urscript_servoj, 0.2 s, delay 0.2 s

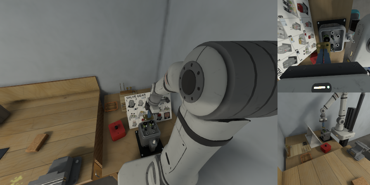R joints 10 -1 137 12 46 70, 374 -20 254, 0 15 -99, -100 -4 -1, 2. Torso joints 523. Base. Camera 10 132 785, 75 -16 -64, -21 -98 0
servoj([0.1682, -0.0228, 2.3910, 0.2055, 0.8026, 1.2148])
rq_move(250)
set_torso([0.523])
set_base([0.000, 0.000, 0.0000])

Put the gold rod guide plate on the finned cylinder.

servoj([0.1673, -0.0177, 2.3870, 0.2055, 0.8025, 1.2156])
rq_move(255)
set_base([-0.047, 0.000, 0.0000])
